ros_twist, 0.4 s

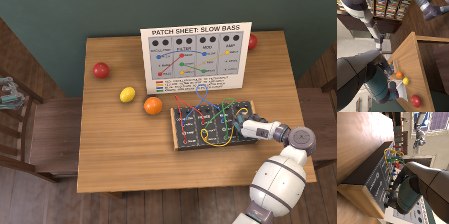R 762 -651 96, 74 27 -62, -27 96 9, 0, tips 26 44 133, 27 68 136, 9 56 78. L 647 152 250, 58 -50 -64, 65 76 0, 12, tips 24 -35 133, 26 -81 135, 9 -55 93. Base. Camera 332 -433 1154, 34 7 -94, 19 -98 0

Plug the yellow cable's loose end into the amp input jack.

right_twist: {linear: {x: 0.001, y: 0.000, z: -0.008}, angular: {x: 0.00, y: 0.00, z: 0.00}}
right_gripper: {position: 0.000}
right_thumb: {thumb_x: -0.007, thumb_y: 0.002, thumb_z: 0.000}
right_index: {index_x: 0.000, index_y: -0.002, index_z: 0.000}
right_middle: {middle_x: 0.000, middle_y: 0.000, middle_z: 0.000}
left_twist: {linear: {x: 0.000, y: 0.000, z: 0.000}, angular: {x: 0.00, y: 0.00, z: 0.00}}
left_gripper: {position: 0.012}
left_thumb: {thumb_x: 0.000, thumb_y: 0.000, thumb_z: 0.000}
left_index: {index_x: 0.000, index_y: 0.000, index_z: 0.000}
left_middle: {middle_x: 0.000, middle_y: 0.000, middle_z: 0.000}
cmd_vel: {linear: {x: 0.000, y: 0.000}, angular: {z: 0.000}}
